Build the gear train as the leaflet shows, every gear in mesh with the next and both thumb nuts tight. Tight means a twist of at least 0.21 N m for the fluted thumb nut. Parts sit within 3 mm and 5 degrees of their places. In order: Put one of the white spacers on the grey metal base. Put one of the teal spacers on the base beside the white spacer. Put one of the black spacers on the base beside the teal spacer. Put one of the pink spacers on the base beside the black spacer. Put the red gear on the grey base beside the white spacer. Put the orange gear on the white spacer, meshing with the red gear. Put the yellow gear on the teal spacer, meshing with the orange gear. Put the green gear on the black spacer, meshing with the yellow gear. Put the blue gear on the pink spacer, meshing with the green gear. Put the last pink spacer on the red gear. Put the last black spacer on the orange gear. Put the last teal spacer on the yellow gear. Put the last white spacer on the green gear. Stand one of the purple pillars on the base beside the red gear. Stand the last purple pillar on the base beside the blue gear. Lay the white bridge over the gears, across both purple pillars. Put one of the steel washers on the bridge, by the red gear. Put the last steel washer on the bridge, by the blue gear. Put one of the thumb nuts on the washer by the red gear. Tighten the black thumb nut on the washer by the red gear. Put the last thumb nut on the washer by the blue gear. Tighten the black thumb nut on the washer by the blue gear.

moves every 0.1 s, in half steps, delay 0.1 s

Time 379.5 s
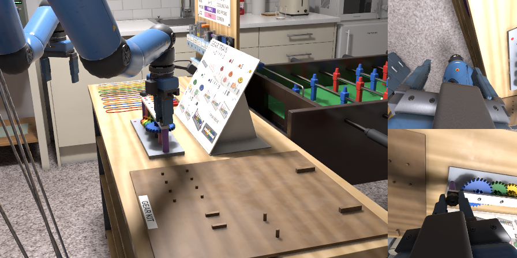C520 R478609560500600500451500587028e456546484 L390594627501600500595499468094e383558551

R501500498500610500500
R501500498500610500500
R501500498500610500500
R501500498500610500500
R501500498500610500500
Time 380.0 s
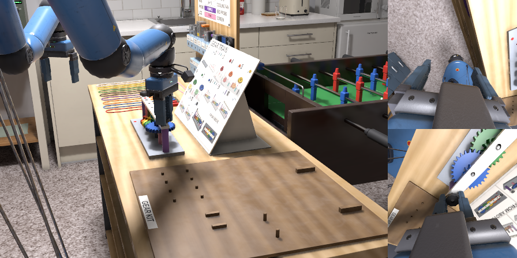C520 R478609561500600500551500586028e456546484 L390594627501600500595499468094e383558551

R501498498500608500500
R501498498500608500500
R501498498500610500500
R501498498500610500500
R501498498500608500500
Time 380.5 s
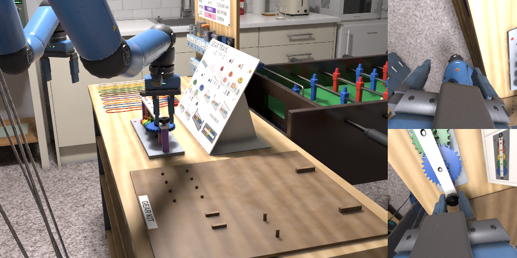C520 R478609561500600500599500489028e456546483 L390594627501600500595499468094e383558551

R500498497500610500500
R500498497500610500500
R500498497499608502500
R500498497499608502500
R500498497500610500500
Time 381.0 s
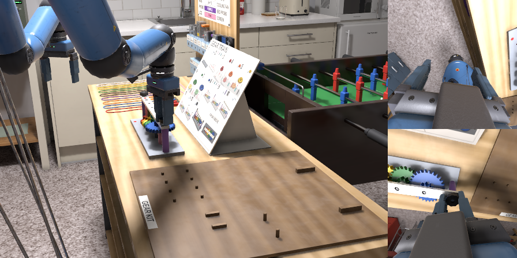C520 R478609561500600500541500409028e456546484 L391594627501600500595499468094e383558551

R500498497500610500500
R500498497500610500500
R500498497500610500500
R500498497500608500500
R501498498500608500500
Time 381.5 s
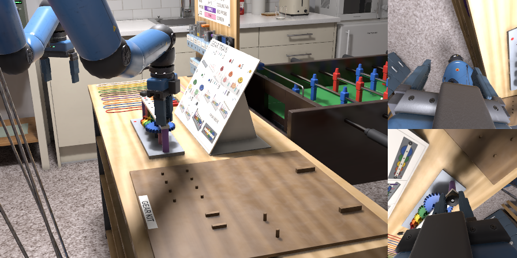C520 R478609560500600500451500413028e456546483 L391594627501600500595499468094e383558551

R501498498499610502500
R501498498499610502500
R501498498500610500500
R501498498500584500500
R501498498500540500500
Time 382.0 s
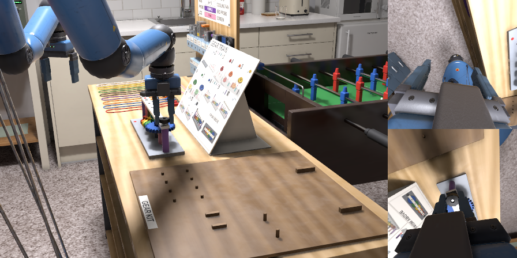C520 R478609560500600500400500496028e456546483 L390594627501600500595499468094e383558551

hold
R501498498500502500500
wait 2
R501498498500498500515
R501498498500498500513
hold
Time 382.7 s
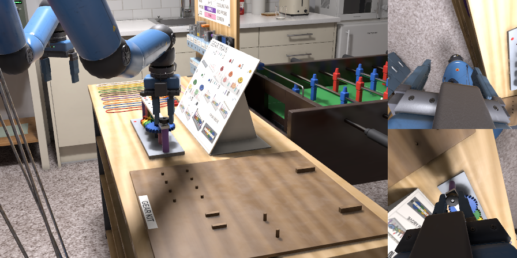C520 R478609560500600500400500506028e456546483 L390594627501600500595499468094e383558551

hold
hold
hold
R498498499500474500500
R498498499500430500500
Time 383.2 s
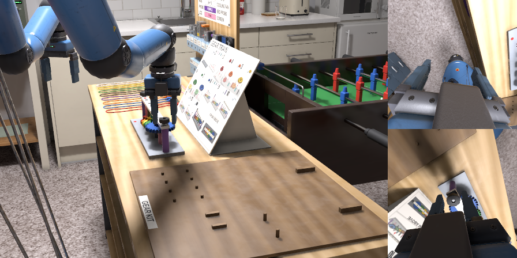C520 R478609560500600500400500503041e456546483 L391594627501600500595500468094e383558551

R499500502500402500500
R500500500500392500500
R500500500500390500500
R500500500500392500500
R500498500500392500500
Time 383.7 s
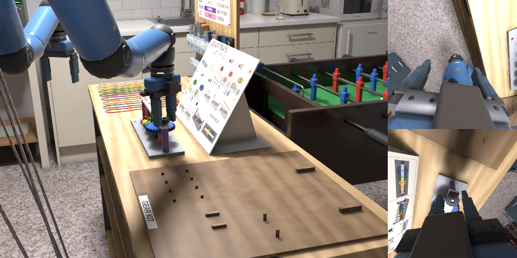C520 R478609560500600500439500421041e456546483 L390594627501600500595500468094e383558551

R500498500500390500500
R500500500500390500500
R500500500500390500500
R500500500500392500500
R498500499500392500500
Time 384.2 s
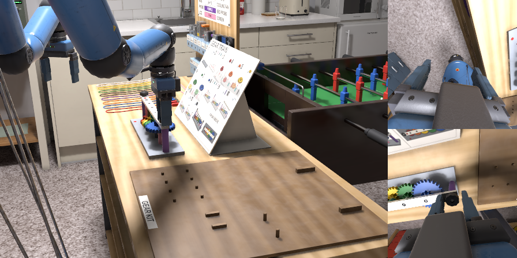C520 R478609560500600500546500411041e456546484 L390594627501600500595499468094e383558551

R498500499500390500500
R500498500500390500500
R500498500500390500500
R501500498500392500500
R501500498500392500500
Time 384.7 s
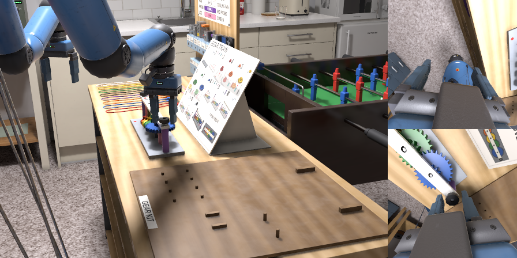C520 R478609560500600500600500495041e456546483 L390594627501600500595499468094e383558551

R500500500500392500500
R500500500500390500500
R500498500500390500500
R500498500500390500500
R500500500500390500500
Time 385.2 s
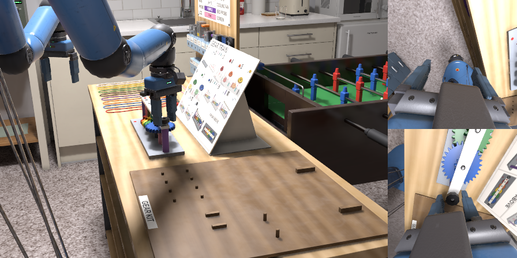C520 R478609560500600500555500584041e456546484 L390594627501600500595500468094e383558551

R498500499500392500500
R498498499500392500500
R500500500500390500500
R500500500502390501500
R500498500502390501500
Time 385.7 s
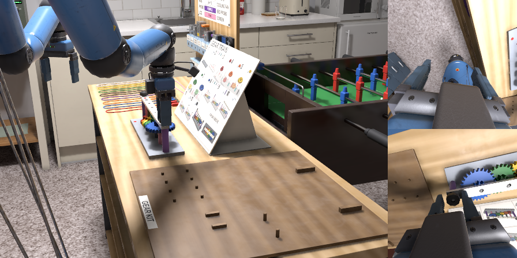C520 R478609560500600500465500594041e456546484 L390594627501600500595500468094e383558551

R500500500500390500500
R500500500500416500500
R500500500500460500500
hold
hold
